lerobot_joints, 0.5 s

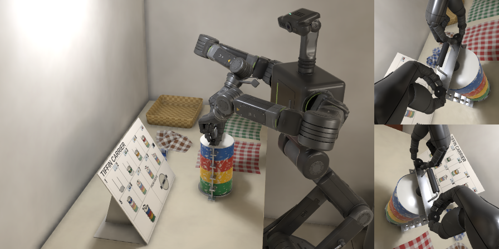R joints 112 32 -88 137 73 -83 87, 328 -32 263, 0 0 -100, 93 36 0, 17, tips 15 30 124, 23 61 125, 6 64 125, -10 43 56, -22 42 51. L joints 117 52 -104 115 114 -52 -15, 401 109 265, 1 -1 -100, -30 96 -1, 20, tips 16 -29 125, 24 -65 125, 6 -63 125, -10 -43 56, -22 -42 51. Torso joints 296. Base. Camera 793 1328 954, -21 -87 -44, -97 23 0
{"right_j1.pos": 111.5, "right_j2.pos": 32.4, "right_j3.pos": -88.2, "right_j4.pos": 137.2, "right_j5.pos": 73.1, "right_j6.pos": -83.0, "right_j7.pos": 87.0, "right_grip.pos": 18, "right_thumb_x.pos": 14.6, "right_thumb_y.pos": 30.2, "right_thumb_z.pos": 124.1, "right_index_x.pos": 23.4, "right_index_y.pos": 60.6, "right_index_z.pos": 124.7, "right_middle_x.pos": 5.5, "right_middle_y.pos": 63.5, "right_middle_z.pos": 124.8, "right_ring_x.pos": -10.4, "right_ring_y.pos": 43.0, "right_ring_z.pos": 55.8, "right_little_x.pos": -21.9, "right_little_y.pos": 41.6, "right_little_z.pos": 50.6, "left_j1.pos": 116.9, "left_j2.pos": 52.1, "left_j3.pos": -104.3, "left_j4.pos": 115.5, "left_j5.pos": 114.3, "left_j6.pos": -52.0, "left_j7.pos": -14.7, "left_grip.pos": 21, "left_thumb_x.pos": 15.9, "left_thumb_y.pos": -28.8, "left_thumb_z.pos": 124.7, "left_index_x.pos": 23.7, "left_index_y.pos": -64.8, "left_index_z.pos": 125.3, "left_middle_x.pos": 6.1, "left_middle_y.pos": -63.2, "left_middle_z.pos": 125.3, "left_ring_x.pos": -10.0, "left_ring_y.pos": -42.9, "left_ring_z.pos": 55.9, "left_little_x.pos": -21.8, "left_little_y.pos": -41.6, "left_little_z.pos": 50.6, "t1.pos": 296.1, "forward.pos": 0.0, "left.pos": 0.0, "turn_left.pos": 0.0}

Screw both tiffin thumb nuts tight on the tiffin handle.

{"right_j1.pos": 111.5, "right_j2.pos": 32.4, "right_j3.pos": -88.2, "right_j4.pos": 137.1, "right_j5.pos": 73.0, "right_j6.pos": -83.0, "right_j7.pos": 87.0, "right_grip.pos": 2, "right_thumb_x.pos": 16.3, "right_thumb_y.pos": 46.5, "right_thumb_z.pos": 119.1, "right_index_x.pos": 22.8, "right_index_y.pos": 54.7, "right_index_z.pos": 123.0, "right_middle_x.pos": 5.4, "right_middle_y.pos": 55.1, "right_middle_z.pos": 121.1, "right_ring_x.pos": -10.1, "right_ring_y.pos": 42.5, "right_ring_z.pos": 56.0, "right_little_x.pos": -21.5, "right_little_y.pos": 41.6, "right_little_z.pos": 50.5, "left_j1.pos": 117.0, "left_j2.pos": 51.9, "left_j3.pos": -104.3, "left_j4.pos": 115.5, "left_j5.pos": 114.5, "left_j6.pos": -52.2, "left_j7.pos": -14.5, "left_grip.pos": 28, "left_thumb_x.pos": 15.6, "left_thumb_y.pos": -25.8, "left_thumb_z.pos": 123.8, "left_index_x.pos": 23.6, "left_index_y.pos": -68.4, "left_index_z.pos": 125.2, "left_middle_x.pos": 6.1, "left_middle_y.pos": -67.9, "left_middle_z.pos": 124.3, "left_ring_x.pos": -9.9, "left_ring_y.pos": -42.5, "left_ring_z.pos": 55.9, "left_little_x.pos": -21.4, "left_little_y.pos": -41.4, "left_little_z.pos": 50.9, "t1.pos": 296.1, "forward.pos": 0.0, "left.pos": 0.0, "turn_left.pos": 0.0}
